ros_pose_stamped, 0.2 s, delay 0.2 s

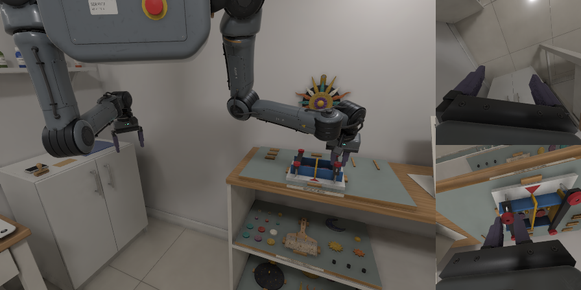R 110 -618 126, 35 -21 -91, 51 86 0, 25. L 359 200 148, 0 0 -100, -50 87 0, 94. Base. Camera -567 -134 456, 94 -6 -33, -8 -100 -4
right_pose: {position: {x: 0.1098, y: -0.6181, z: 0.1257}, orientation: {x: 0.261, y: 0.943, z: -0.055, w: 0.202}}
right_gripper: {position: 0.0249}
left_pose: {position: {x: 0.3591, y: 0.2002, z: 0.1480}, orientation: {x: 0.258, y: -0.966, z: 0.000, w: 0.002}}
left_gripper: {position: 0.0940}
base: {forward: 0.0000, left: 0.0000, turn_left: 0.000}

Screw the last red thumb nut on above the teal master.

right_pose: {position: {x: 0.1098, y: -0.6170, z: 0.1202}, orientation: {x: 0.260, y: 0.943, z: -0.055, w: 0.202}}
right_gripper: {position: 0.0003}
left_pose: {position: {x: 0.3593, y: 0.2003, z: 0.1481}, orientation: {x: 0.258, y: -0.966, z: 0.000, w: 0.002}}
base: {forward: 0.0000, left: -0.0001, turn_left: 0.000}
